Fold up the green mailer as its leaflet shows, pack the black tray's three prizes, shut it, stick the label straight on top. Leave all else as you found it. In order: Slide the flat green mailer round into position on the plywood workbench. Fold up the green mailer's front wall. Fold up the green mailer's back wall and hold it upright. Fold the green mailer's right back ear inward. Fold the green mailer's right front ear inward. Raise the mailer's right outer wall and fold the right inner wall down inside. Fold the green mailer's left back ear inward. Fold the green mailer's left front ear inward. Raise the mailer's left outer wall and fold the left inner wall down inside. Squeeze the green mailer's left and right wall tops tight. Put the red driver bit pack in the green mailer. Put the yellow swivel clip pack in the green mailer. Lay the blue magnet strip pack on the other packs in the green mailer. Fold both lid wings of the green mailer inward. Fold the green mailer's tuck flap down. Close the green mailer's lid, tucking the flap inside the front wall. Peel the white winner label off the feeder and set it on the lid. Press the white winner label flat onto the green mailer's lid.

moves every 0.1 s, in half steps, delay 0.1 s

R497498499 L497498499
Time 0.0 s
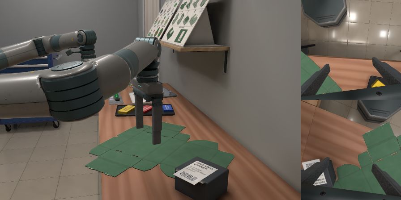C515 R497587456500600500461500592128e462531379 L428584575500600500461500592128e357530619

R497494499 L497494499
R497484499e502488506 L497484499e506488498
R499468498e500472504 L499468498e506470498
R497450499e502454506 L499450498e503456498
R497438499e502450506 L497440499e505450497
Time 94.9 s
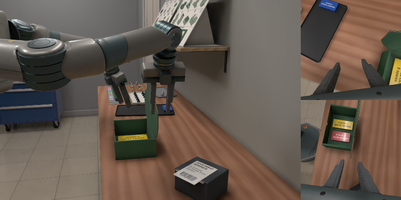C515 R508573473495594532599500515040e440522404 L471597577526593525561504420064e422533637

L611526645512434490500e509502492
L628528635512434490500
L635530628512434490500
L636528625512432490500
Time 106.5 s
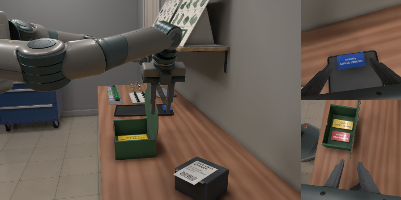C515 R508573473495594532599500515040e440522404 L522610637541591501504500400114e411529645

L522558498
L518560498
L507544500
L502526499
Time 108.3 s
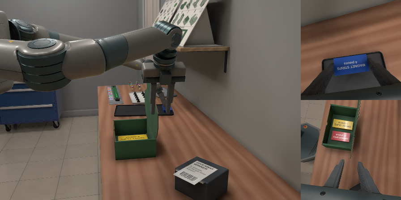C515 R508573473495594532599500515040e440522404 L525622637541591501504500400099e416535641

L480420484
L451404455
L418408422500498500500
L390428392
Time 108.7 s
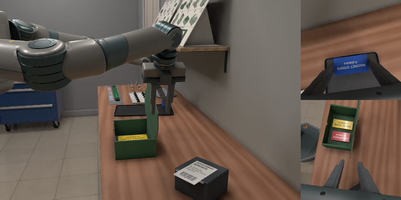C515 R508573473495594532599501515040e440522404 L523612635541591501504500400099e412530644

L375448373500496500500
L367462364498496501500
L365470361498494501500
L365472361
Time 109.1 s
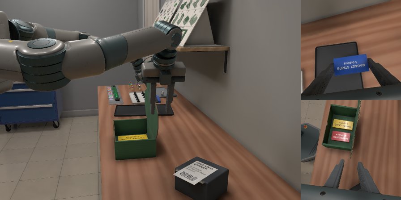C515 R508573473495594533599501515040e440522404 L505603617541591503506500400099e402524651

L365474361499494503500e492490505
L367472357
L374474353498494501500
L400476341498494501500
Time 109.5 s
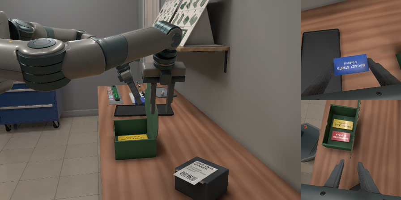C515 R508573473495594532599501515040e440522404 L484598595541591504509500400099e398522652

L430480329
L470484318498496501500e652574400
L501486310500496500500e675572369
L519488308500496500500
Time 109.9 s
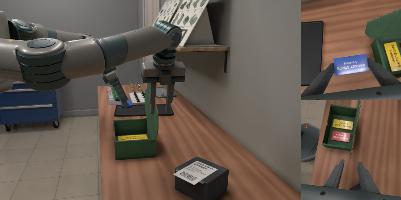C515 R508573473495594532599500515040e440522405 L472595570540591505512500401099e412530645

L526488309500496500500
L530498311
L531510317
L531528346
